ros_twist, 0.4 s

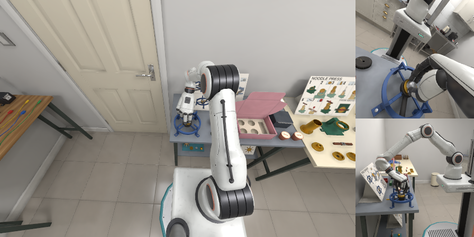R 535 111 98, -5 0 -100, -98 21 5, 21, tips 22 42 177, 34 82 177, 10 86 179, -14 60 80, -31 59 72. Base. Camera 15 160 829, 58 3 -81, 5 -100 0

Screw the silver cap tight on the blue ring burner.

twist: {linear: {x: 0.003, y: 0.006, z: 0.007}, angular: {x: 0.01, y: 0.00, z: 1.76}}
gripper: {position: 0.033}
thumb: {thumb_x: -0.001, thumb_y: -0.011, thumb_z: 0.001}
index: {index_x: 0.000, index_y: 0.019, index_z: 0.000}
middle: {middle_x: -0.002, middle_y: 0.020, middle_z: -0.002}
ring: {ring_x: 0.001, ring_y: -0.006, ring_z: 0.013}
little: {little_x: -0.002, little_y: -0.005, little_z: 0.011}
cmd_vel: {linear: {x: 0.000, y: 0.000}, angular: {z: 0.000}}
